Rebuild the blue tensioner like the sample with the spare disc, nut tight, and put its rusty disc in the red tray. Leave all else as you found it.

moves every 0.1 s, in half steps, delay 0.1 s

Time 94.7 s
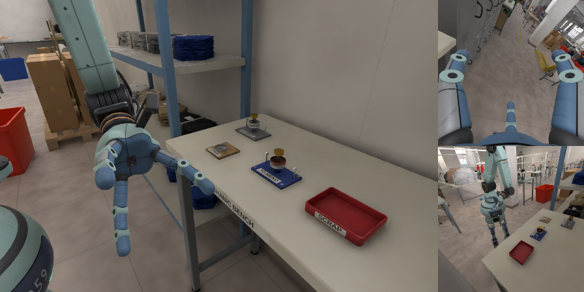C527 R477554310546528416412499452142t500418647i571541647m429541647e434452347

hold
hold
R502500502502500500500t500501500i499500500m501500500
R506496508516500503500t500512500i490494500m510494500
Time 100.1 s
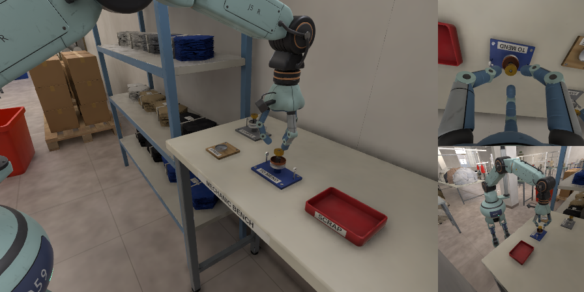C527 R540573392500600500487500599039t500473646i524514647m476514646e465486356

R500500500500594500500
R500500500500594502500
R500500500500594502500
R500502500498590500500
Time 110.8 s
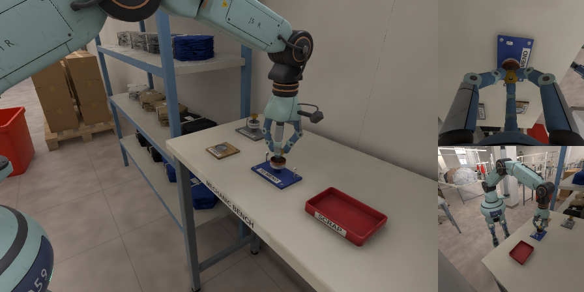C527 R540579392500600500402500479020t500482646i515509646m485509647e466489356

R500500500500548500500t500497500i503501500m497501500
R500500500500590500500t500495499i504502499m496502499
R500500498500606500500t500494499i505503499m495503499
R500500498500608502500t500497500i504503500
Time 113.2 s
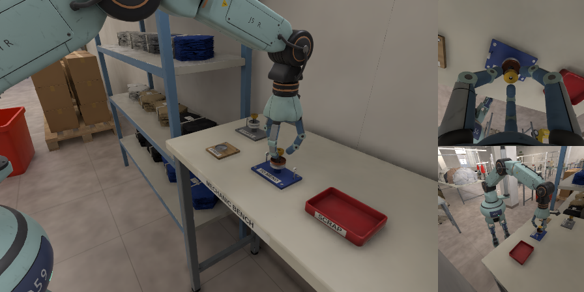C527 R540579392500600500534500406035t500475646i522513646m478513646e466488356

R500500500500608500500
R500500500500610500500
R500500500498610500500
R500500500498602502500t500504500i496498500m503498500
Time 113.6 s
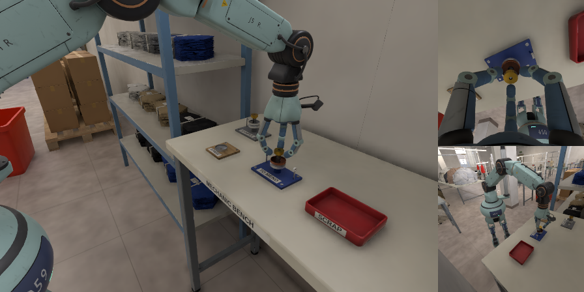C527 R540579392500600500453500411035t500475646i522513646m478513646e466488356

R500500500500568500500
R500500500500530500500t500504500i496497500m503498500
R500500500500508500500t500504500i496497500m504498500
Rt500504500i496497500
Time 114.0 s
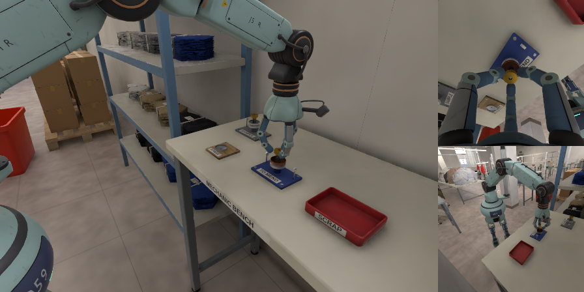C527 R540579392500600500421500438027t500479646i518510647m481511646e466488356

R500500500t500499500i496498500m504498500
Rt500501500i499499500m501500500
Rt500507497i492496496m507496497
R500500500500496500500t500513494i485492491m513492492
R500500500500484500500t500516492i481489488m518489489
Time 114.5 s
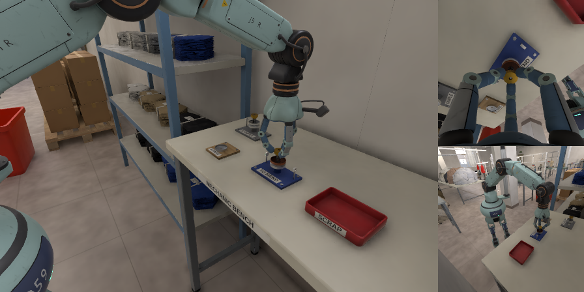C527 R540579392500600500421500438022t500481646i516509647m484510646e466488356

R500500500500448500500m517490490
R500498500500410500500i483490490
R498498500502394500500i484489490
R498498500502390500500
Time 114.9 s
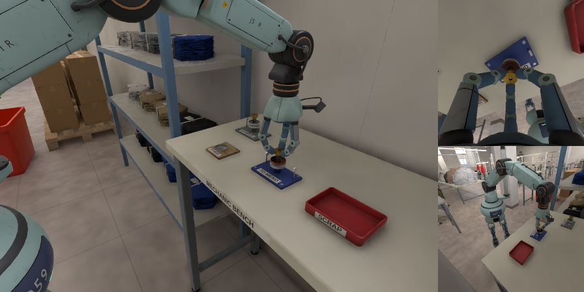C527 R540579392500600500459500409020t500482646i514509646m484508646e466489356

R498498500500390500500
R498498500500390500500
R498498500502390500500
R498498500502390500500
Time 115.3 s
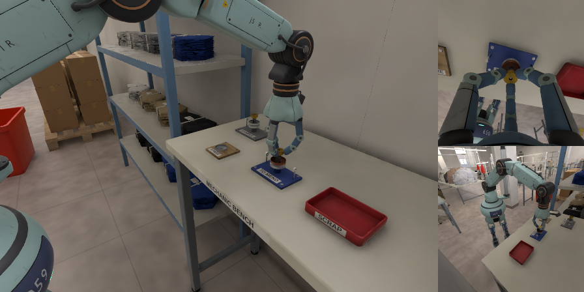C527 R540579392500600500540500408020t500482646i515509646m484508645e466489356

R498498500502390500500
R498498500500390500500
R498498498500392500500
R498498498502390500500
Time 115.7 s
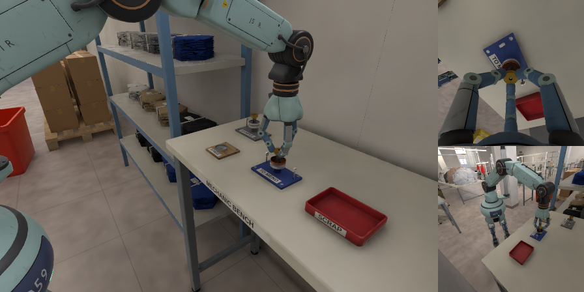C527 R540579392500600500595500468020t500482646i515509646m484509646e466489356

R498498498502390500500i484488490m517491491
R500498498500390500500
R500498498500390500500
R500498498502390500500
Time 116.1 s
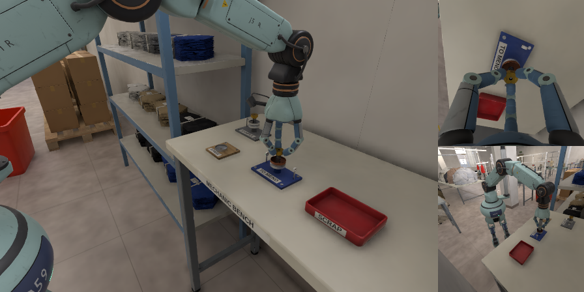C527 R540579392500600500582500558020t500482646i515509646m484509646e466489356

R500498498502390500500
R500498498500388498500
R500498498500390498500
R500498500500390500500
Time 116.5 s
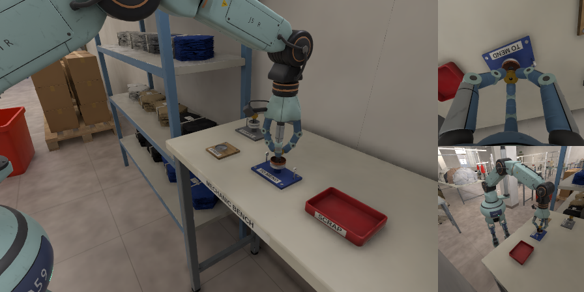C527 R540579392500600500523500597020t500482646i515509646m484509646e466488356

R500498500500390500500
R500498500502390500500
R500498500502390500500
R500498500500390500500
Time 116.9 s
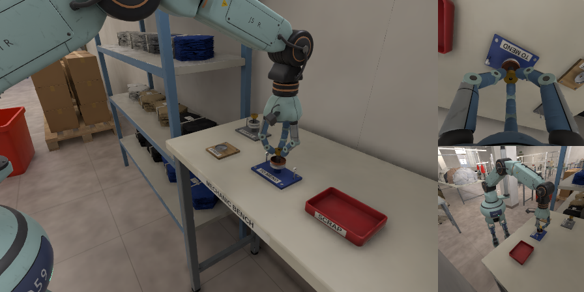C527 R540579392500600500443500582020t500482646i515509646m484509646e466488356

R500498500500388500500
R500498500502390500500
R500498500502390500500
R500498500500398498500t500511496i488490493m513493493
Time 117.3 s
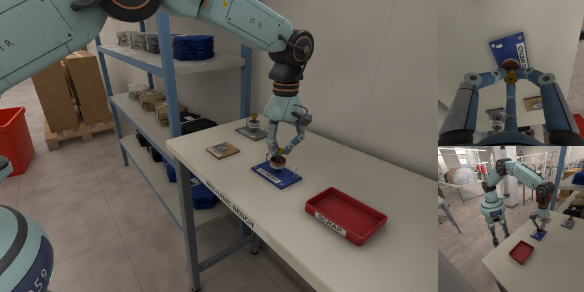C527 R540579392499600500401499513020t500482646i515509646m484509646e466489356

R500498500500442498500t500504499i496497498m505498498
R500498500500494500500t500499500i501501500m499500500
R502500500500548500500t500497499i502502500m497502500
R500500502500590500500t500496500i503502500m497502500
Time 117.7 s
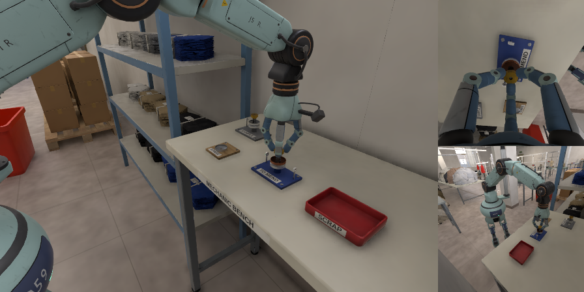C527 R540579392500600500401500484023t500480646i517510647m483510646e466488356

R500500500500606500500t500497500
R500500500500608502500i503501500
R500500500500608502500t500499500i502501500m498501500
R500500500498610500500t500498500i502501500
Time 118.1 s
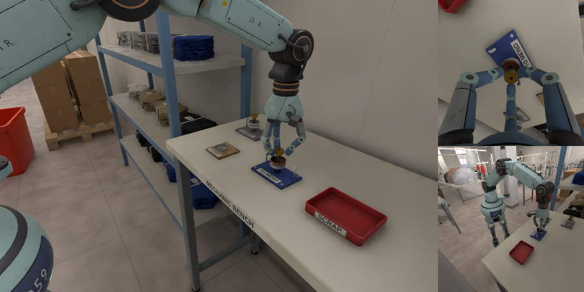C527 R540579392500600500426500567030t500477646i520511646m480512646e466489356

R500500500498610500500
R500500500500610500500
R500500500500610500500
R500500500500610502500
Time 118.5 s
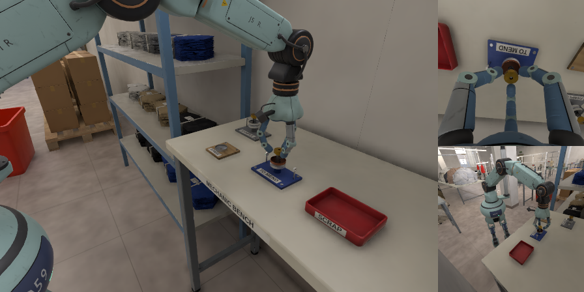C527 R540579392500600500490500599033t500475646i521512647m479512646e466488356

R500500500500608502500
R500500500498610500500
R500500500498610500500
R500500500500610500500
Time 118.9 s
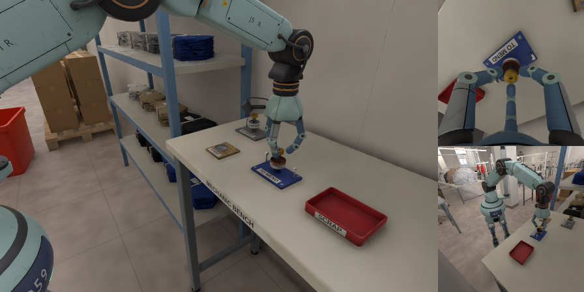C527 R540579392500600500566500575033t500475646i521512647m479512646e466488356

R500500500500610500500
R500500500500608502500
R500500500500610502500
R500500500498610500500
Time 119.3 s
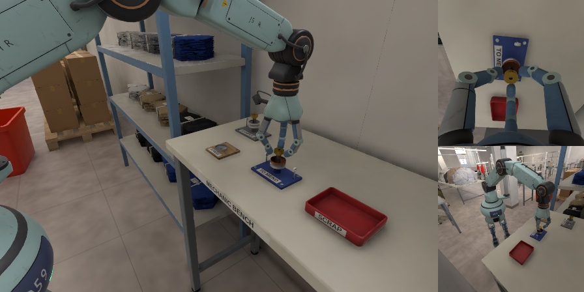C527 R540579392500600500600500503033t500475646i521512647m479512646e466489356

R500500500498610500500
R500500500500610500500
R500500500500610500500
R500500500498610500500
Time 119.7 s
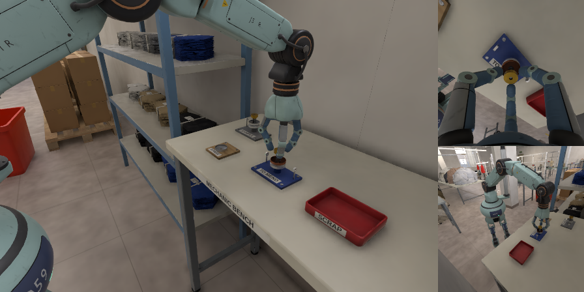C527 R540579392500600500569500428033t500475646i521512647m479512646e466489356

R500500500498610500500
R500500500500608500500
R500500500500608500500
R500500500500610500500
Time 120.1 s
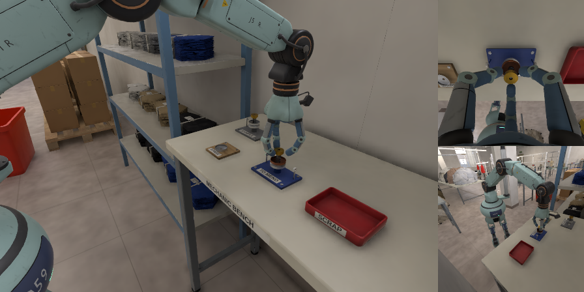C527 R540579392500600500494500400033t500475646i521512647m479512646e466489356

R500500500498610500500
R500500500498602500500t500504500i496498500m503498500
R500500500500568500500
R500500500500528500500t500504500i496498500m503498500
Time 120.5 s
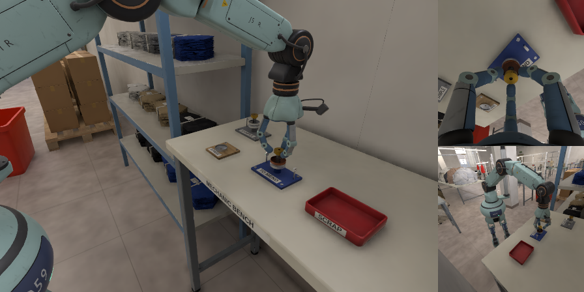C527 R540579392500600500426500433030t500477646i520511647m480512646e466489356

R500500500500510500500t500504500i496497500m503498500
Rt500504500i496497500m503498500
Rt500499500i499500500m501499500
Rt500504498i493496496m506496497
Rt500511495i486492492m513492493
R500500500500494500500t500515493i481489489m518490490
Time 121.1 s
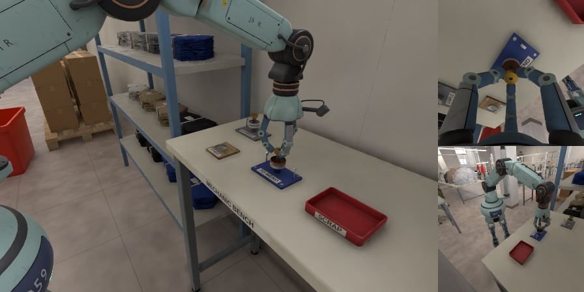C527 R540579392500600500421500439023t500480646i516509647m483510646e466488356

R500500500500484500500
R500498500500448500500
R500498500500410500500t500508496i488493493m511494494
R500498502500394500500t500509496i488492493m513494494
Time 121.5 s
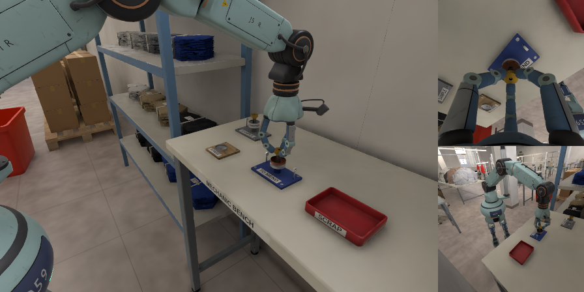C527 R540579392500600500434500425020t500482646i515509646m483509646e466489356

R500498502502390500500t500511495i486491492m515493492
R500500500502388500500t500513494i484489490m517492491
R498498500502390500500i483489490m518492490
R498498500500390500500i484489490
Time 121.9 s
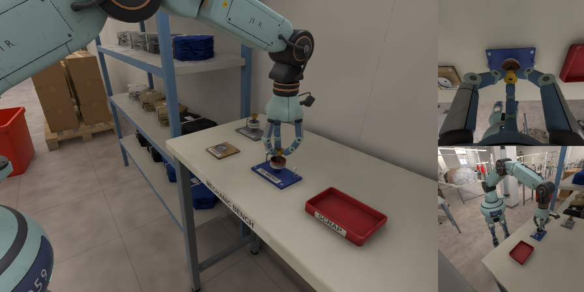C527 R540579392500600500510500401020t500482646i514509646m483508646e466489356

R500498500500390500500
R500498500502390500500
R500498500502390500500
R500498498502390500500
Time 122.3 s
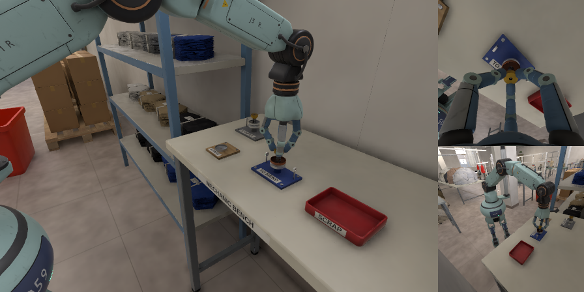C527 R540579392500600500580500440020t500482646i515509646m484509646e466489356

R500498498502388500500
R500498500500390498500
R500498500500390498500
R500498500500390500500
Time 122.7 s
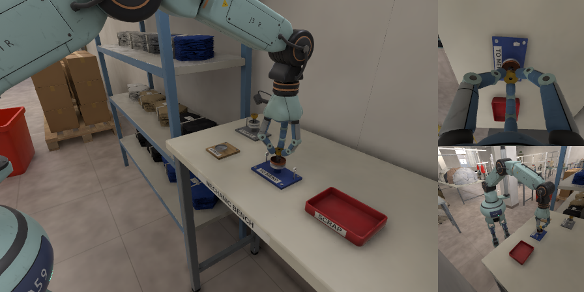C527 R540579392500600500598500520020t500482646i515509646m484509645e466488356

R500498498502388500500
R500498498502392500500
R500498500500390500500
R502498500500390500500
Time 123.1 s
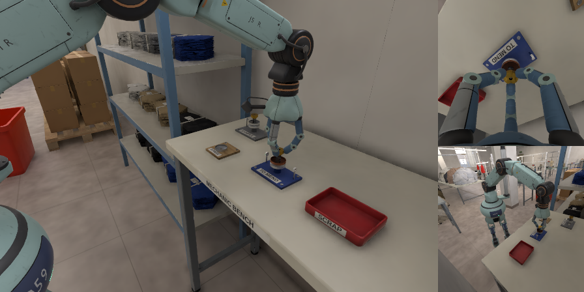C527 R540579392500600500551500586020t500482646i515509646m484509645e466488356

R502498500502388500500
R500498500502388498500
R500498500500392498500
R502498500500390500500
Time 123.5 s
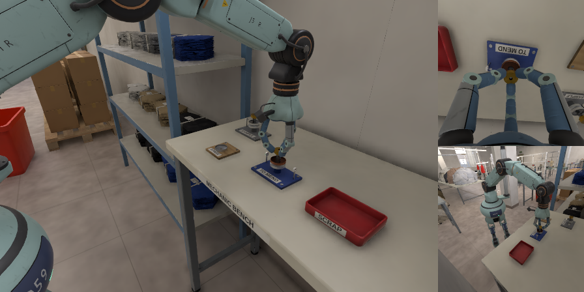C527 R540579392500600500471500596020t500482646i515509646m484509645e466488356

R502498500502390500500
R500498500502390500500
R500498500500388498500i483488489m517492491
R500498500500388498500
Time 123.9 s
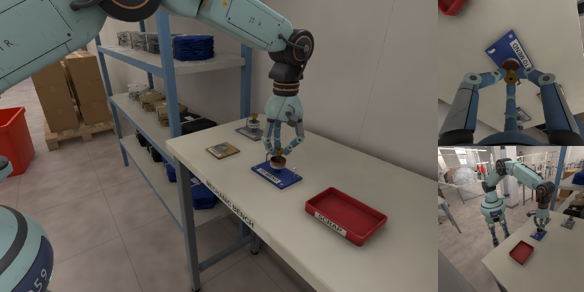C527 R540579392500600500410500543020t500482646i515509646m484509645e466489356

R500498500502398500500t500510496i487491493m513494494
R500500500502440500500t500504499i495497498m505498498
R500500502500492500500t500499500i501501500m499500500
R500500502500546500500t500497500i503502500m498501500
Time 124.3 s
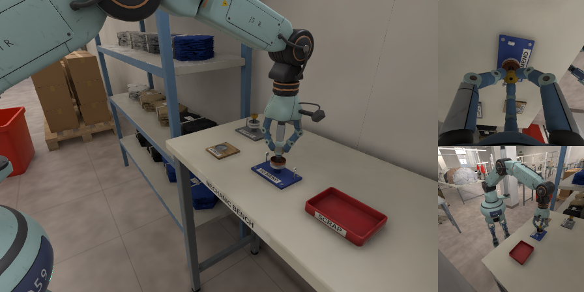C527 R540579392500600500403500477021t500482646i515509646m484509646e466488356

R500500500500586500500t500496500i503502500m497502500
R500500500498602502500
R500500500498604502500i502501500
R500500500500606500500t500498500i502501500m499501500
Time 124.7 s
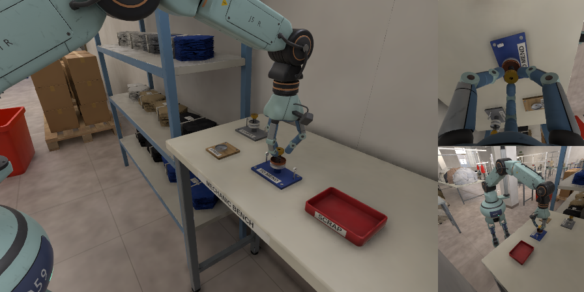C527 R540579392500600500404500529028t500478646i519511647m481511646e466489356

R500500500500606500500i502501500m499501500
R500500500498604500500m498501500
R500500500498604500500t500499500
R500500500500604500500
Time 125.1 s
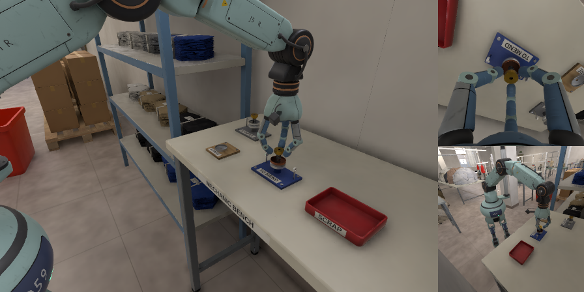C527 R540579392500600500454500589032t500476646i521512647m479512646e466489356

R500500500500604500500
R500500500500604502500
R500500500500604502500
R500500500498606500500
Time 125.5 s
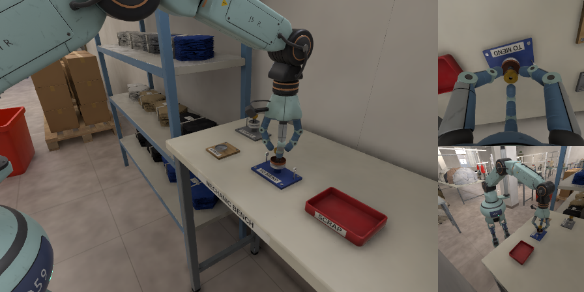C527 R540579392500600500530500595034t500475646i521512647m478513646e466488356

R500500500498604500500
R500500500500606500500
R500500500500606500500
R500500500500606500500
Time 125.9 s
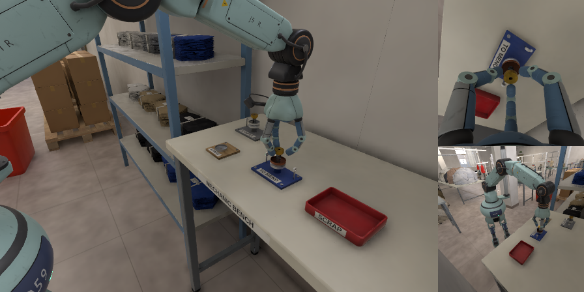C527 R540579392500600500589500545034t500475646i521512647m478513646e466489356

R500500500500604500500
R500500500500602500500
R500500500500604500500
R500500500498606502500
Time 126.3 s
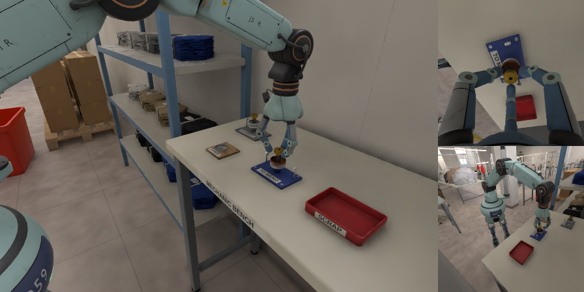C527 R540579392500600500591500459034t500475646i521512647m478513646e466488356

R500500500498604502500
R500500500500604500500
R500500500500604500500
R500500500498604500500
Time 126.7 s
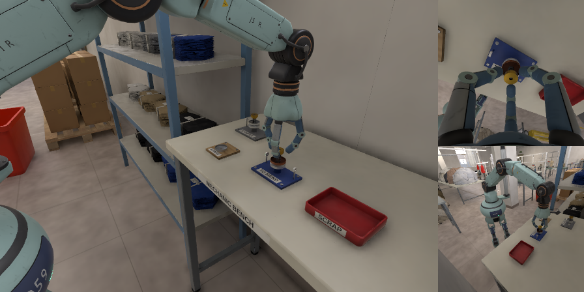C527 R540579392500600500544500410034t500475646i521512647m478513646e466489356

R500500500498604500500
R500500500500606500500
R500500500500598500500t500504500i496497500m503498500
R500500500500564500500
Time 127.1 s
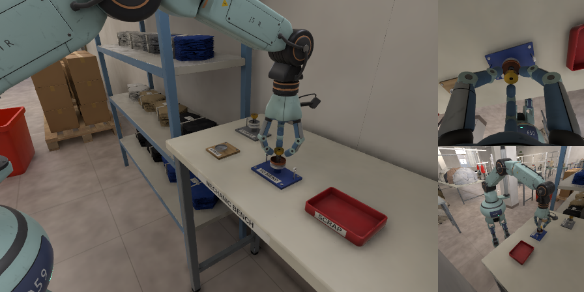C527 R540579392500600500467500406034t500475646i521512647m478513646e466489356

R500500500500528500500t500504500i495498500
R500500500500510500500t500504500i495498500m503498500
Rt500504501i495498500m503498501
Rt500504500i500500499m503498500
